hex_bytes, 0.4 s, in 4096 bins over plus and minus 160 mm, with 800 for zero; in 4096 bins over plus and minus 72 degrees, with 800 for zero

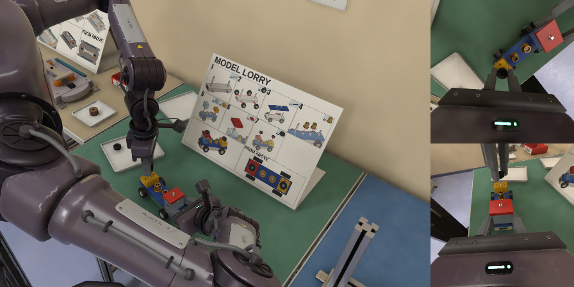R -67 756 608, -60 45 66, 74 0 67, 39. L -149 719 700, 0 100 0, -6 0 -100, 23. Base. Camera 807, 3 67 75, 100 -4 0

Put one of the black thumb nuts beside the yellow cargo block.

800800800800800800BB180281B87B800800800FED800800800
